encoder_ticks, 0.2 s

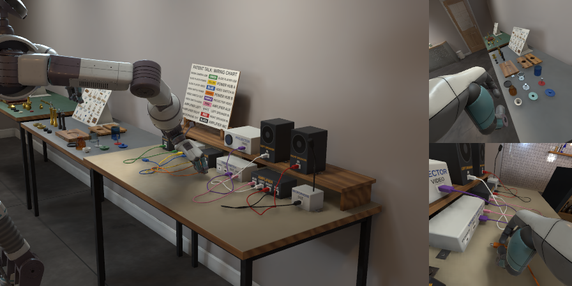R joints 103 31 -126 81 -122 81 -9, 799 -320 821, 37 -6 -93, -16 -99 0, 0, tips 24 43 133, 27 69 136, 9 56 78. L joints 123 79 -120 124 -130 95 -38, 569 513 1036, 25 0 -97, 0 -100 0, 11, tips 24 -36 133, 26 -80 135, 8 -54 93. Torso joints 524. Base. Camera -507 -2199 1571, 57 78 -26, 81 -59 0
3216,2402,620,2968,657,2964,1945,0,24,43,133,27,69,136,9,56,78,3444,2942,681,3454,572,3132,1616,11,24,-36,133,26,-80,135,8,-54,93,524,0,0,2048

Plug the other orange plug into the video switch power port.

3212,2395,623,2947,661,2959,1932,0,29,70,117,33,44,117,9,56,78,3444,2942,681,3453,572,3132,1616,11,24,-36,133,25,-80,136,8,-54,93,524,0,0,2048
